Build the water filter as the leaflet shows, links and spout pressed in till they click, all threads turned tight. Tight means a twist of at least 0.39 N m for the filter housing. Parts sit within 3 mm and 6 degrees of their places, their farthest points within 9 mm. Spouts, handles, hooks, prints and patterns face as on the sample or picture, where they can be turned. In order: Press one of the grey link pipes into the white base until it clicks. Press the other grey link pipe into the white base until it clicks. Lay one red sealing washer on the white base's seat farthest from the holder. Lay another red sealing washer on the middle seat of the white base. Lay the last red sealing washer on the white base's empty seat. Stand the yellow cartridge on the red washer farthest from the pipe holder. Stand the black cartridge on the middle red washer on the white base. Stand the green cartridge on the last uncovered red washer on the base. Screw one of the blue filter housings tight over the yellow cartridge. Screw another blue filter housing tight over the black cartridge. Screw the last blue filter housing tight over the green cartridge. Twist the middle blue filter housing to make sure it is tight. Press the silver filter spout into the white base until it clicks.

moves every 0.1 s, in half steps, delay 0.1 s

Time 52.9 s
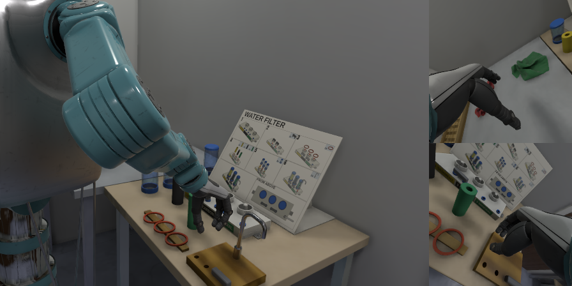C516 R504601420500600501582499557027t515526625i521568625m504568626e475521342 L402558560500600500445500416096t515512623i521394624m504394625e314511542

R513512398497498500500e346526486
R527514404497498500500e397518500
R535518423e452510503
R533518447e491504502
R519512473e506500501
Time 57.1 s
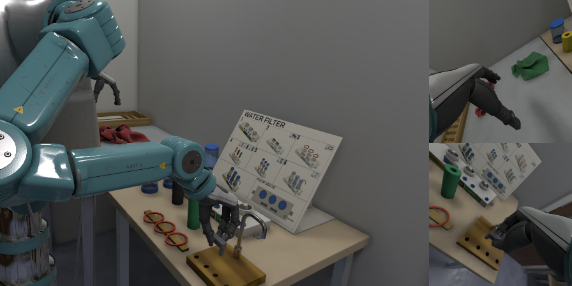C516 R508595408500600500581500558008t515535624i521558625m504559626e433542348 L401558559500600500445500416096t515512623i521394624m504394625e314511542

R493492613501498502500e550568562
R499498614e559566568
R503502613e560562580
R509506614500500500500
R516510614
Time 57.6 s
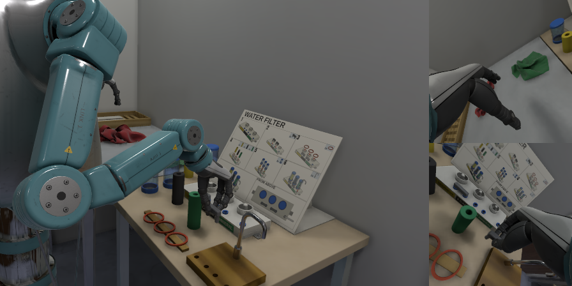C516 R506594438499600500581501559008t515535624i521558625m504559626e445561366 L401558559500600500445500416096t515512623i521394624m504394625e314511542

R522516609
R526520601
R521526574
R514530545
R507522520
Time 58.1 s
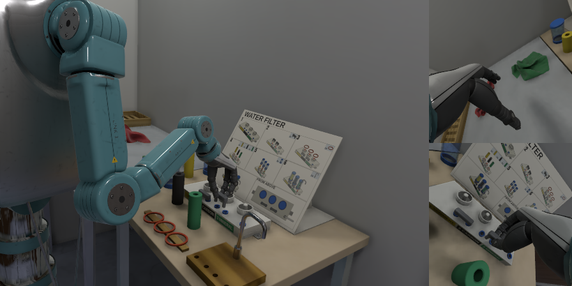C516 R512599464500600499581501559008t515535624i521558625m504559626e457570390 L402558560500600500445500416096t515512623i521394624m504394625e314511542

hold
hold
hold
hold
R500512500500498497500t504532485i499479491m501487494
R500526500t504536481i499476488m501485492
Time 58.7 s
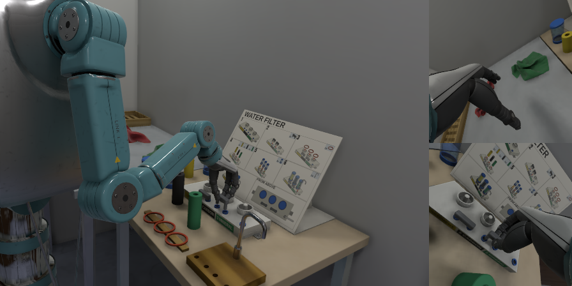C516 R513601467500600500581500559008t515535624i521558625m504559626e457571392 L401558560500600500445500416096t515512623i521394624m504394625e314511542

R498530501500498497500t505537480
R500528500i499476488
R500518500
hold
hold
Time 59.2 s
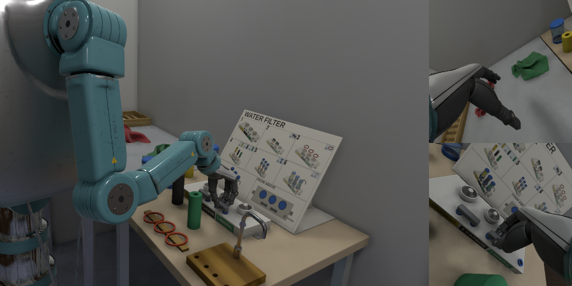C516 R513607467502600500580498560007t515536624i521558625m503558625e455571391 L401558560500600500445500416096t515512623i521394624m504394625e314511542

hold
R499510498
R500516500
R499522498
R499526498
R499526498
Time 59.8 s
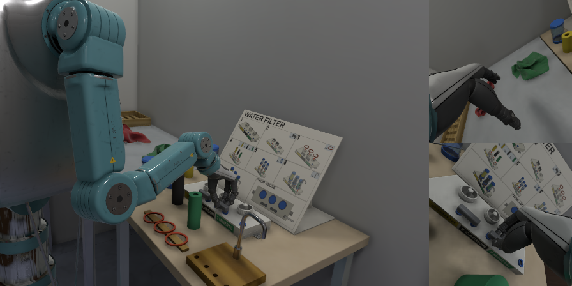C516 R513608467503600501580497560007t515536624i521558625m503558625e455571391 L401558559500600500445500416096t515512623i521394624m504394625e314511542

R499526498
hold
hold
R499510498
R499498498
R499498498
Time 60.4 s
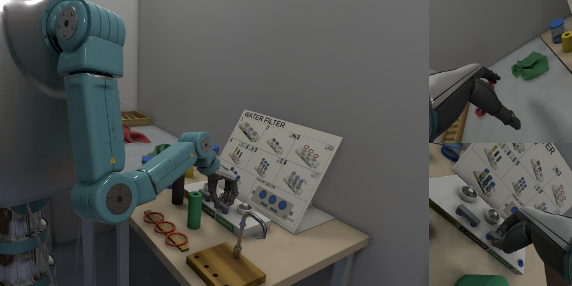C516 R513608467503600501580498560007t515536624i521558625m503558625e455571391 L401558559500600500445500416096t515512623i521394624m504394625e314511542

R499498498
hold
hold
R500498500
R500496500
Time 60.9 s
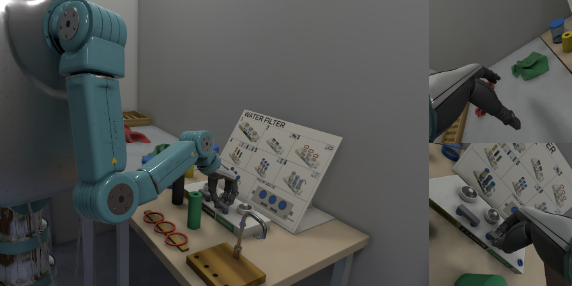C516 R513607467502600500580499560007t515536624i521558625m503558625e455571391 L402558560500600500445500416096t515512623i521394624m504394625e314511542

hold
hold
hold
R500490500
R499480498
R499474498
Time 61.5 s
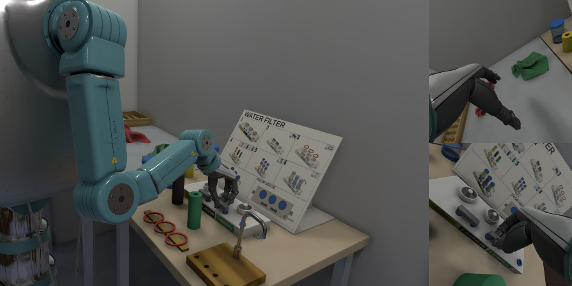C516 R513606467502600500580499560007t515536624i521558625m503558625e455571391 L401558560500600500445500416096t515512623i521394624m504394625e314511542

R500476500
R500486500
hold
hold
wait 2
R501512502501498502500
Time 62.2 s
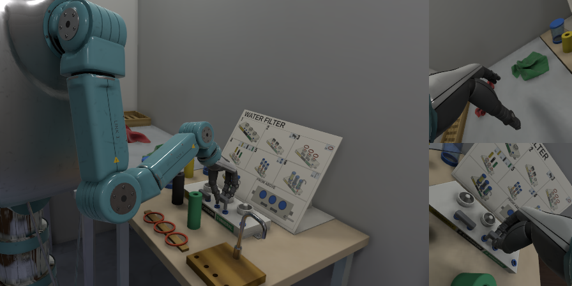C516 R513602467502600500580499560007t515536624i521558625m503558625e456571391 L401558560500600500445500416096t515512623i521394624m504394625e314511542

R501524502503498500500
R500530500
R500528500503500500500
R500516500
R499506498
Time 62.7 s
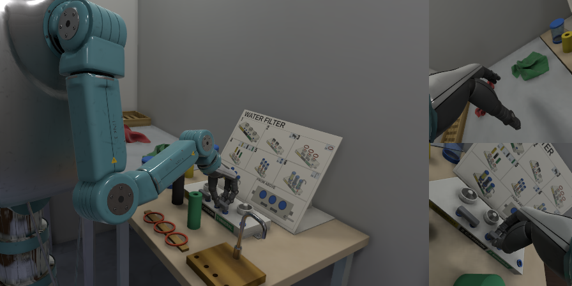C516 R513607467501600502580498561007t515536624i521558625m503558625e455571391 L401558560500600500445500416096t515512623i521394624m504394625e314511542

hold
hold
R500510500
R500516500
R500522500
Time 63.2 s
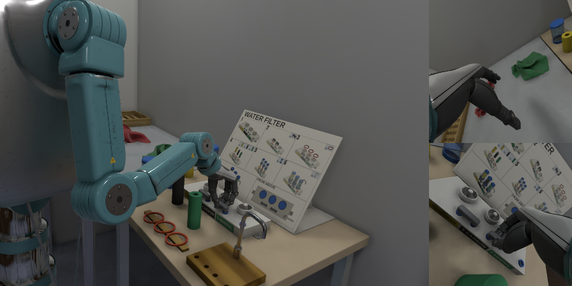C516 R513608467502600503580497560007t515536624i521558625m503558625e455571390 L401558559500600500445500416096t515512623i521394624m504394625e314511542

R499526498
R499526498
hold
R499526498
hold
R499524498
R499510498
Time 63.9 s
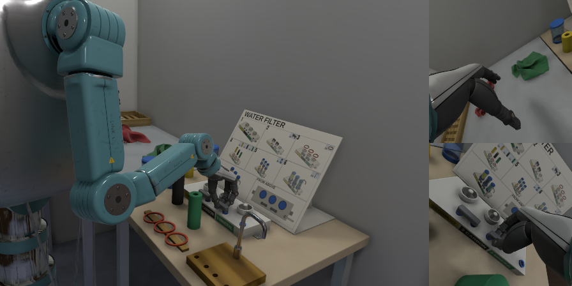C516 R513608468502600503580496560007t515535624i521557625m503557625e455571390 L401558559500600500445500416096t515512623i521394624m504394625e314511542

R499498498
R500498500
R500498500
hold
hold
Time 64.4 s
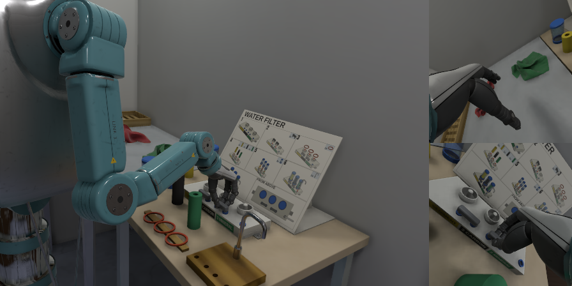C516 R513607467501600502580498560007t515536624i521558625m503558625e455571390 L401558559500600500445500416096t515512623i521394624m504394625e314511542

R500498500
R500496500
hold
hold
hold
R500490500
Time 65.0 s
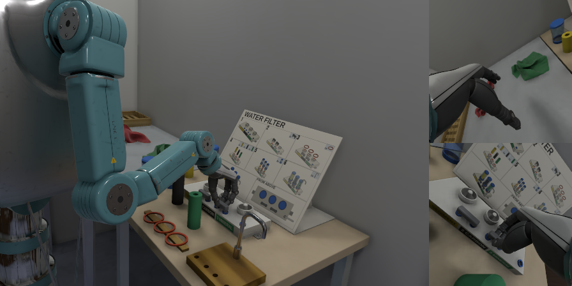C516 R513607467501600502580498560007t515536624i521558625m503558625e455571390 L401558560500600500445500416096t515512623i521394624m504394625e314511542

R500480500
R500476500
R500478500
R500486500
hold
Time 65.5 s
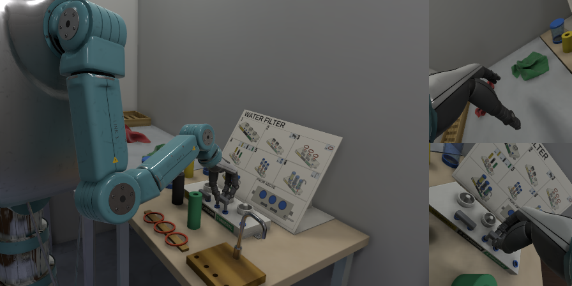C516 R513602467501600502580498560007t515536624i521558625m503558625e456571391 L401558560500600500445500416096t515512623i521394624m504394625e314511542

hold
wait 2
R500512500
R498524501
R498530501
R500528500502498499500
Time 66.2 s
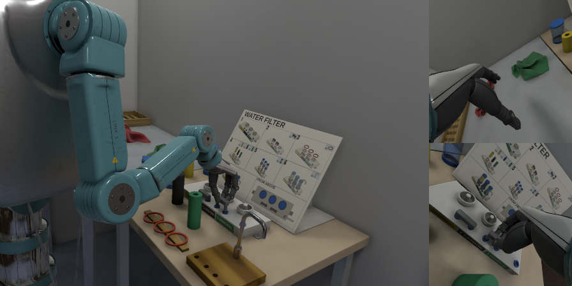C516 R513604467501600502580498560007t515536624i521558625m503558625e456571391 L401558560500600500445500416096t515512623i521394624m504394625e314511542

R499518498
hold
hold
R500510500
R500516500
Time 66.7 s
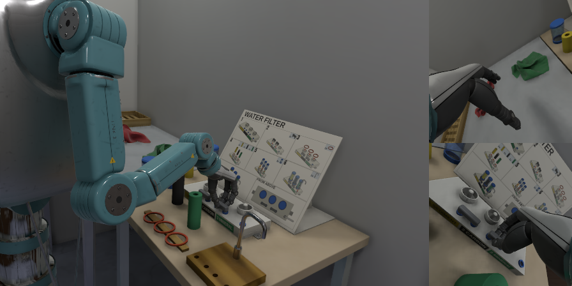C516 R513608467502600503579497561007t515536624i521558625m503558625e455571390 L401558560500600500445500416096t515512623i521394624m504394625e314511542

R500522500
R500526500
R499526498
R499526498
hold
